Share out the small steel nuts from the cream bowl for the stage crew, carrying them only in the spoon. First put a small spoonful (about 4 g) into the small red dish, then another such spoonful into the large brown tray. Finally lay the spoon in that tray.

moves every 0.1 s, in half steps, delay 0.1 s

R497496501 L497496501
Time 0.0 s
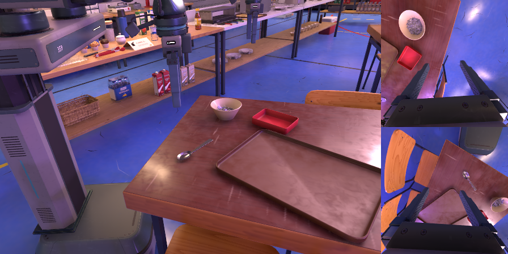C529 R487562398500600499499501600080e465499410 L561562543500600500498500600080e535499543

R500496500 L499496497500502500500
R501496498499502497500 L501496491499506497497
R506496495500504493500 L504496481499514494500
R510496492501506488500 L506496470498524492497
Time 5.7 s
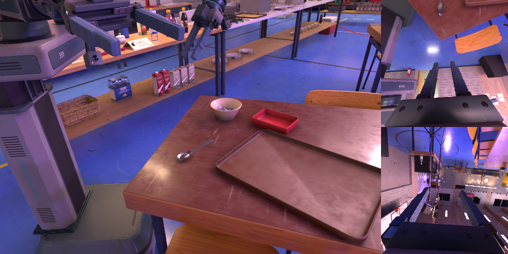C529 R486515332566517427575500567080e429504397 L494549441452572450573500431030e501504483

R498550503e500544500 L499552502e498544496
R498552503e501544498 L498552503e498544496
R497548501e499544497 L496550502e497544498
R499546502e501544498 L499550502e499544497
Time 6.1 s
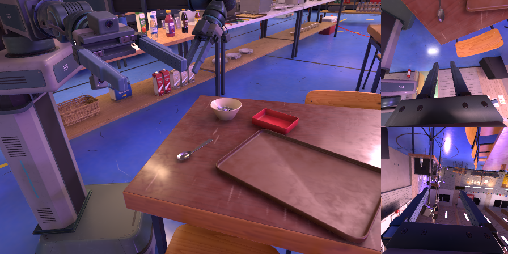C529 R486526332565519427575500567080e429514397 L494560441453573451573500431030e500514483

R499548502e500544500 L499550502e499544497
R498546503e500544500 L499548502e501544498
R496546502e498544499 L499548502e500544500
R499544502e500544500 L499548502e500544500
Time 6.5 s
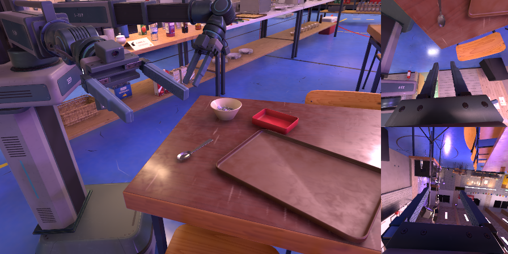C529 R486536332565519427575500567080e429524397 L494570441453573451573500431030e500524483

R499546502e501544498 L498548503e500544500
R499546502e500544500 L498550503e498544499
R498548503e498546499 L499550502e498546499
R498548503e500544500 L499550502e499544497
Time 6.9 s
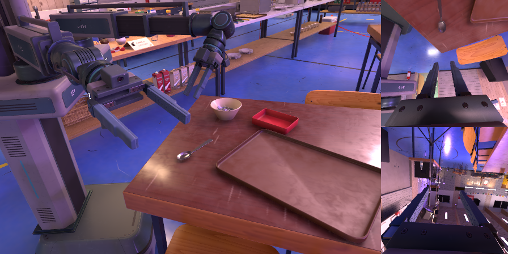C529 R486546332565519427575500567080e429534397 L494580441453573451573500431030e500534483

R499546502e500544500 L499548502e498544499
R499546502e498544499 L499550502e498544499
R499546502e498544499 L499550502e498544499
R496546502e498544499 L497550501e498544499
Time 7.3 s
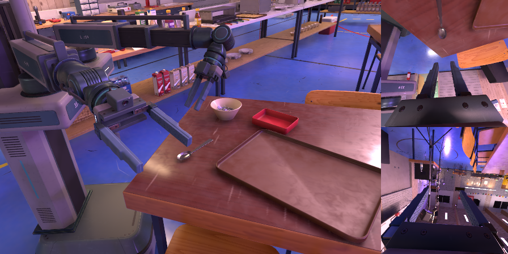C529 R486556332565519427575500567080e429544397 L494590441453574451573500431030e500544482

R496546502e498544499 L498548503e500544500
R499544502e500544500 L499546502e500544500
R499546502e501544498 L499548502e500544500
R499548502e500544500 L499550502e498544499
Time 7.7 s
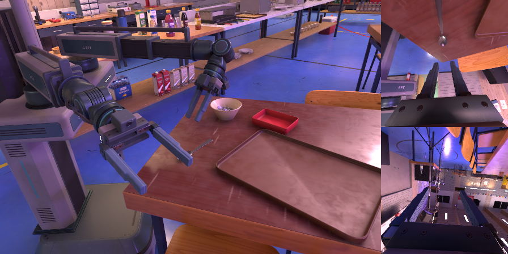C529 R486566332565519427575500567080e429554397 L494600441453573451573500431030e500554483

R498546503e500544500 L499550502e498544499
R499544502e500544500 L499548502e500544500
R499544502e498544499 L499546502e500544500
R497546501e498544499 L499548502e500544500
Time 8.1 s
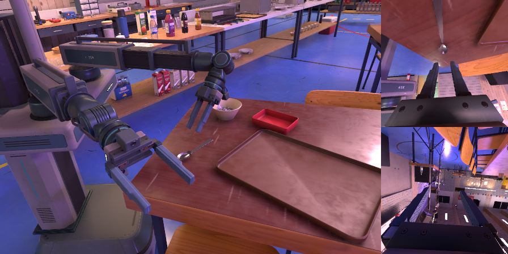C529 R486576332565519427575500567080e429564397 L494610441453573451573500431030e500564483

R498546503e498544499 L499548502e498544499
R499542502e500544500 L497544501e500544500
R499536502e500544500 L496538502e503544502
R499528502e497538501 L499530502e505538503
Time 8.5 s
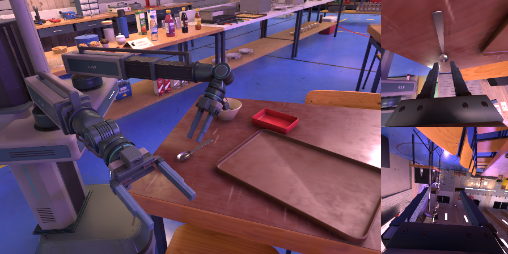C529 R486586332565519427575500567080e429574397 L494620441453573450573500431030e501574483

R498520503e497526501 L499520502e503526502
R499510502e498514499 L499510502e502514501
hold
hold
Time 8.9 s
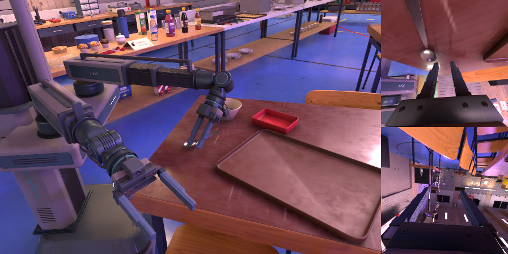C529 R486591332566517427575500567080e429580397 L494625441452572450573500431030e501580483

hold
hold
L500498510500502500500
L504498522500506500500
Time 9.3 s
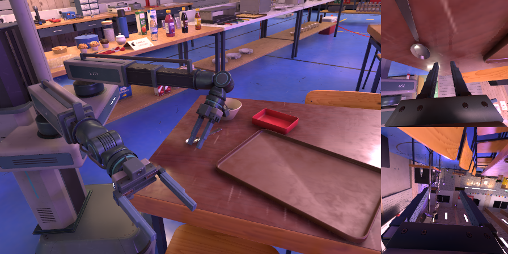C529 R486591332566517427575500567080e429580397 L494625441452572450573500431030e501580483

L513498541500510500500
L517498556500512500500
L520498565500514500500
L518498561500514500500
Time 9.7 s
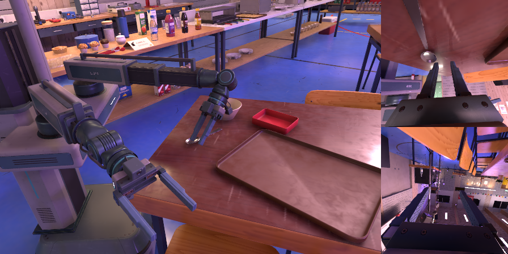C529 R486591332566517427575500567080e429580397 L496625449449572453568500427030e505580488

L514498546500510500500
L508498530500506500500
L504498515500504500500
L501498506
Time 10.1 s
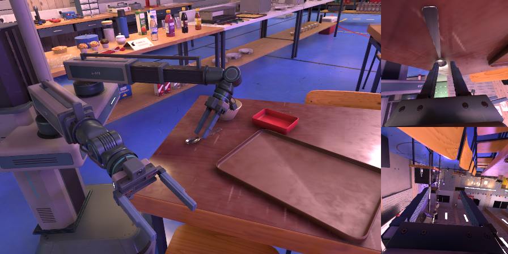C529 R486591332566517427575500567080e429580397 L500625458446572457563500422030e510580494

R497496501
hold
hold
hold
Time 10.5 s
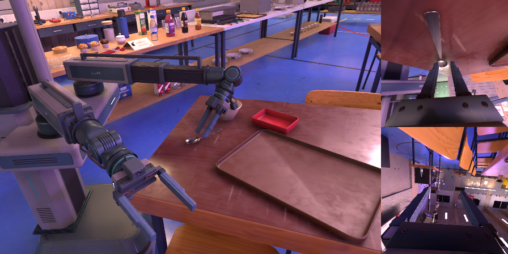C529 R486591332566517427575500567080e429580397 L500625459446572457562500421030e510580494

hold
L499498502
L499498504
L500500507501500498500
L500504510502502497500
L502504511502502497500
L502504511502502497500
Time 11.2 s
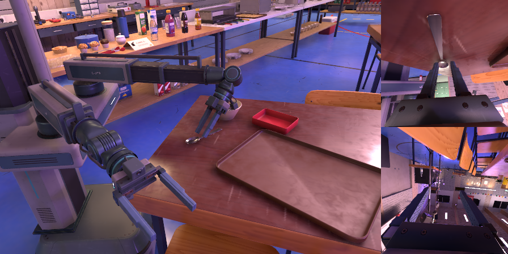C529 R486591332566517427575500567080e429580397 L500626460446573458561500421030e510580495

L502506511503502495500
L502508511503502495500
L500508510503502495500
L500506507503500495500
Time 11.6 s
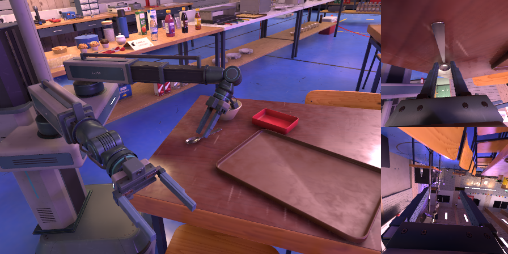C529 R486591332566517427575500567080e429580397 L501628462448576461560500420030e510580495

L501506503502500494500
L499506502503500495500
L499504502502500497500
L499504502502500497500
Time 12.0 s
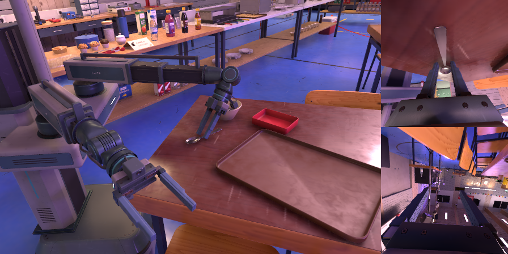C529 R486591332566517427575500567080e429580397 L501630463451579463560500420030e508580495

L499504502502500497500
L499498502499500502500
L499498502499500502500
hold
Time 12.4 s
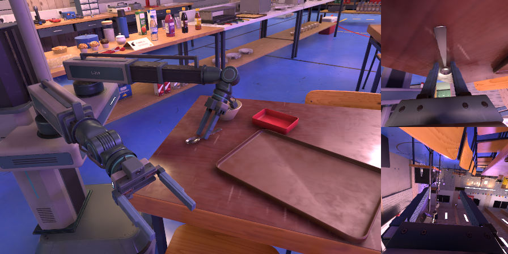C529 R486591332566517427575500567080e429580397 L501630463452580463560500420030e508580495

hold
hold
hold
L497498501500500500470
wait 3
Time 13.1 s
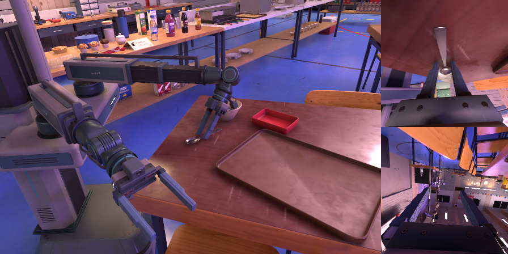C529 R486591332566517427575500567080e429580397 L501630463451579463560500420030e508580495

hold
hold
hold
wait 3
R499492502 L497492501
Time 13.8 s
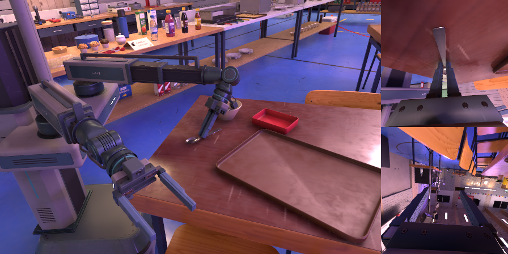C529 R486591332566517427575500567080e429580397 L501630463451579463560500420008e508580495

R499480502e500482500 L497480501e500482500
R499462502e500468500 L497462501e502468501
R497448501e500458500 L499448502e503458502
R497442501e499454502 L499442502e506454502
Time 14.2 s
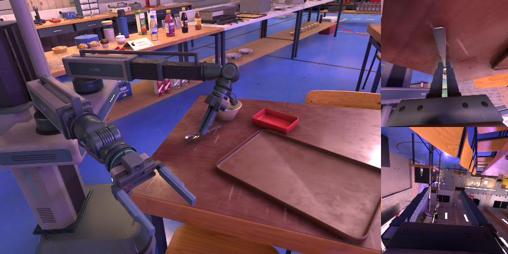C529 R486586332566517427575500567080e429576397 L501625463451579463560500420008e508576495

R499444502e499456502 L499446502e503456502
R499454502e500456500 L499454502e498456499
R498472503e500470500 L499470502e497470498
hold
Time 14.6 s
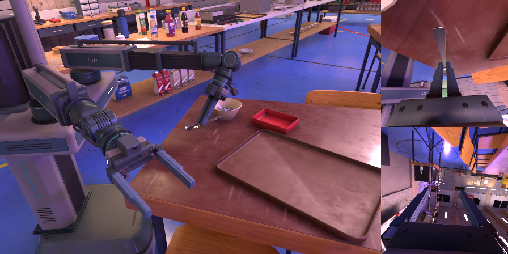C529 R486576332566517427575500567080e429566397 L501615463451579463560500420008e508566495

R499498502
hold
hold
hold
L498496503499496502500
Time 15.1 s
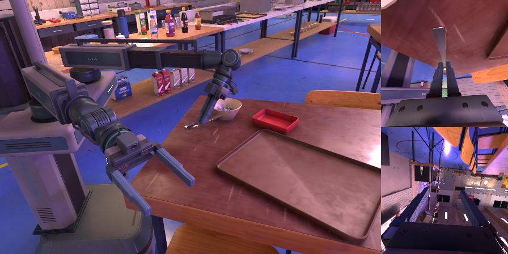C529 R486576332566518427575500567080e429565397 L501615463451579463560500420008e508565495

L495492507498492503500
L495488511495484504500
L494484515494476505500
L495482521492470509500
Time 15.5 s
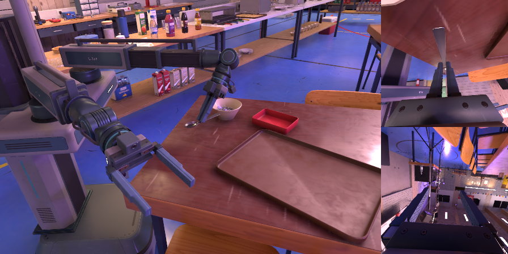C529 R486576332566518427575500567080e429565397 L501613464453577457567500426008e507565498

L497480525492468509500
L499480526490466508500
L501482527491466506500
L504484529492466504500
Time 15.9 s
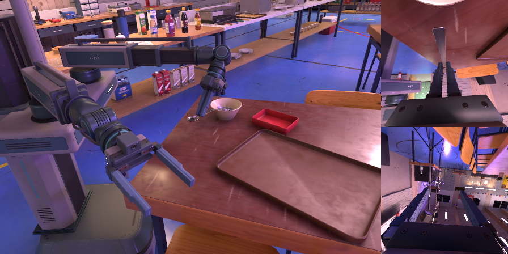C529 R486576332566517427575500567080e429565397 L501610469461571442583500444008e502565510

L507484529492464504500
L508486527493464503500
L508490527494464501500
L508492527497464501500
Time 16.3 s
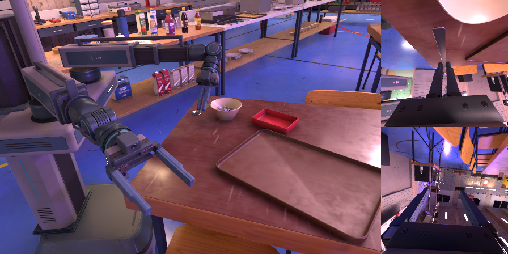C529 R486576332566517427575500567080e429565397 L502607475476567430594500467008e494565522

L509494526497464501500
L512496525498464499500
L515496527498464499500
L518498527500464500500
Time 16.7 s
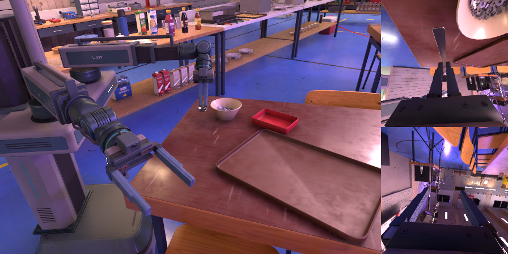C529 R486576332566517427575500567080e429565397 L505606481495566425600500494008e484565530

L521498529500464500500
L526498530500464500500
L530498530501464498500
L534498531501464498500
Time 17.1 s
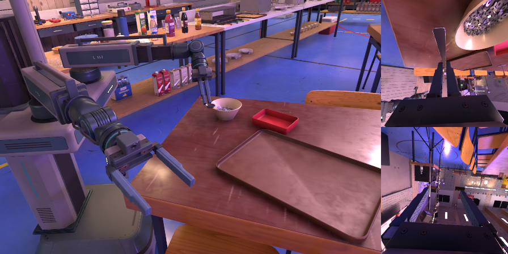C529 R486576332566517427575500567080e429565397 L510606487515566427598500520008e476565534

L537498531500464500500
L542498531500464500500
L543498530500464500500
L544498531500462500500
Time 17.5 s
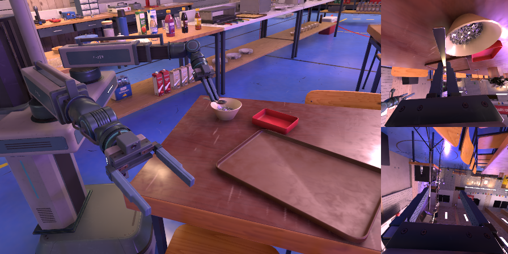C529 R486576332566517427575500567080e429565397 L519607493534566433589500546008e473565536

L546498529501464498500
L545496526501468498500
L540496523500470500500
L529496518500478500500
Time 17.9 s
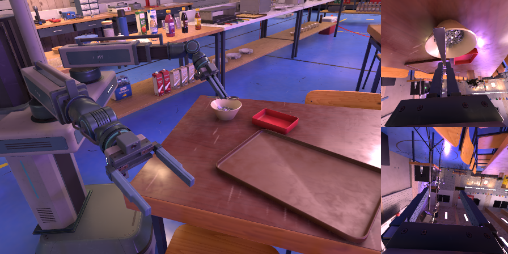C529 R486576332566517427575500567080e429565397 L529607499550566444575500567008e472565536

L518496510500488500500
L508496506501494498500
hold
hold
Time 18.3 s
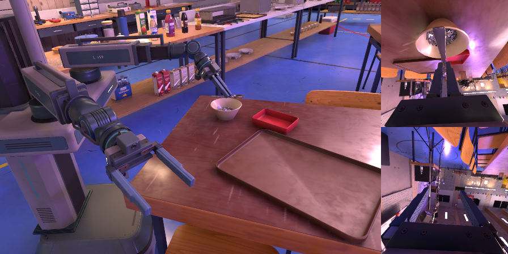C529 R486576332566517427575500567080e429565397 L532606501555566449568500573008e473565535

L497498501
hold
L499500502501500503500
L499504502502500504500
L498510503505500506500
L495516504509500508500
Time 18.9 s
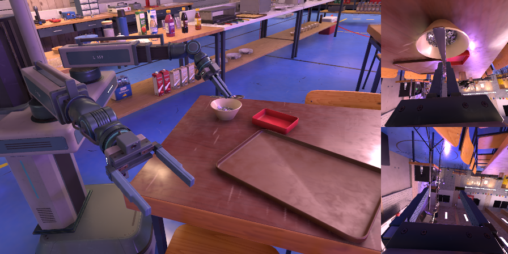C529 R486576332566517427575500567080e429565397 L532607501554567449569500573008e474565535

L496520502509500511500
L496522502511500512500
L498520503509500511500
L498516503509500508500
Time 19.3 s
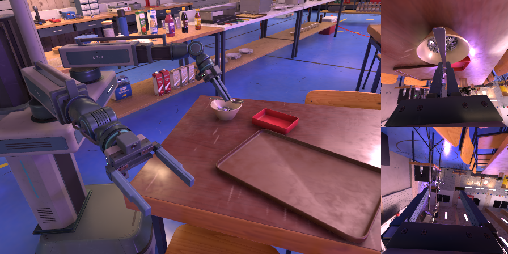C529 R486576332566517427575500567080e429565397 L532612502548574454568500573008e477565533

L498510503507500507500
L497506501504500505513
hold
hold
